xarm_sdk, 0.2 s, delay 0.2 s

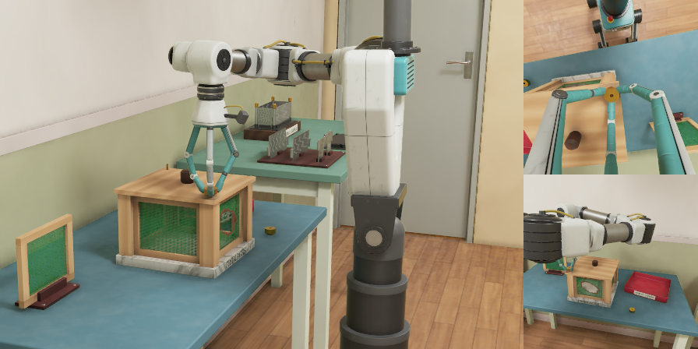R 401 -115 965, 0 0 -100, 67 75 0, 22, tips 0 -17 198, 17 9 200, -13 9 198. Base. Camera -210 1549 1407, 28 -93 -22, -96 -29 2
arm.set_servo_cartesian([400.7, -115.4, 964.6, 179.9, 0.1, 138.2])
arm.set_gripper_position(105)
arm.move_thumb(0.0, -16.7, 197.6)
arm.move_index(17.0, 8.5, 199.8)
arm.move_middle(-13.1, 9.1, 198.3)
base.move(0.0, 0.0, 0.0)

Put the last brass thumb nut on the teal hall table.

arm.set_servo_cartesian([400.1, -114.6, 967.8, 179.9, 0.0, 140.6])
arm.set_gripper_position(34)
arm.move_thumb(0.0, -0.6, 192.6)
arm.move_index(-13.0, -6.8, 186.3)
arm.move_middle(11.9, -1.6, 187.9)
base.move(0.0, 0.1, 0.0)
